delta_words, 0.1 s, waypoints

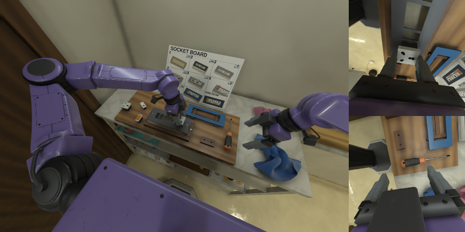R 290 416 204, -35 93 14, 38 0 93, 94. L 30 476 318, 28 95 -12, 37 0 93, 44. Base. Head 22 55. Camera 588, 0 82 57, 100 0 0

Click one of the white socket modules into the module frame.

R right 0 L down 12 tipaway 0 close 12 E501499
